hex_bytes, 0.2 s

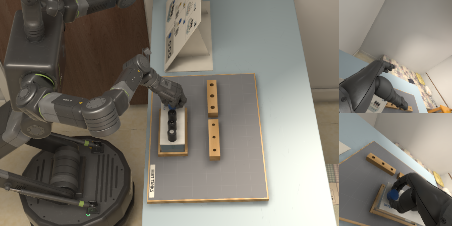R -94 1536 1293, 0 100 0, 99 0 -12, 24, tips 14 27 124, 24 66 125, 6 65 125, -10 43 56, -22 42 51. L -22 1222 1636, 22 24 -94, -97 -5 -24, 96, tips 15 12 123, 21 -106 124, 4 -106 125, -13 -107 122, -28 -104 102. Base. Camera 1637, -5 77 63, 100 7 0

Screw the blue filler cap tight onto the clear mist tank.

8007F97FE7FA802975E81800800800800800800800800800800800800800800800800800800800800800000800800800800800800800800800800800800800800800800800800
